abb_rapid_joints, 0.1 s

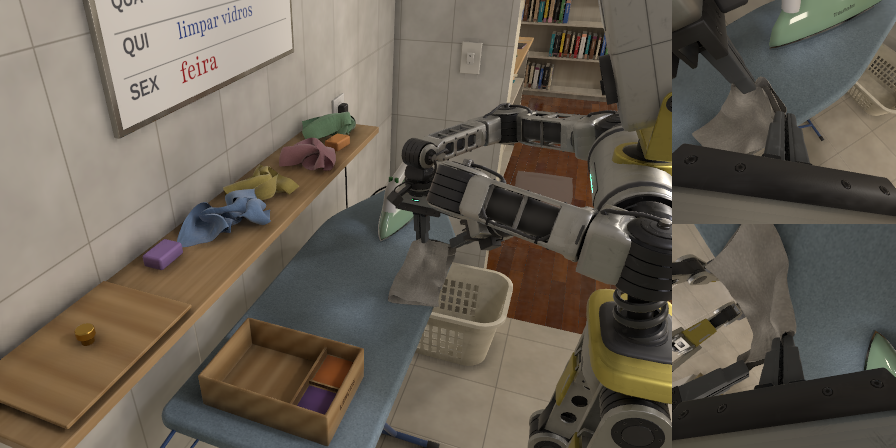R joints 76 43 -82 102 -96 93 -15, 424 -174 972, -9 0 -100, 95 -28 -9, 2. L joints 93 -20 -117 103 -142 77 -91, 345 -184 966, 67 -30 -67, -65 -68 -34, 2. Torso joints 483. Base. Camera 236 941 1653, 30 -81 -50, -94 -33 -2
T_ROB_R: MoveAbsJ [75.6,42.9,-81.9,102.0,-96.0,92.9,-15.0], vmax, fine, tool0;
T_ROB_R: g_MoveTo 2.2;
T_ROB_L: MoveAbsJ [93.1,-19.8,-116.8,102.5,-141.9,77.3,-91.3], vmax, fine, tool0;
T_ROB_L: g_MoveTo 2.1;
Set_torso [482.8];
Set_base [0.0,0.0,0.0];

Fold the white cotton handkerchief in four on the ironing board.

T_ROB_R: MoveAbsJ [74.7,44.4,-82.5,102.4,-97.2,91.5,-19.6], vmax, fine, tool0;
T_ROB_R: g_MoveTo 3.7;
T_ROB_L: MoveAbsJ [90.8,-20.3,-116.8,99.7,-142.2,75.0,-102.1], vmax, fine, tool0;
T_ROB_L: g_MoveTo 3.6;
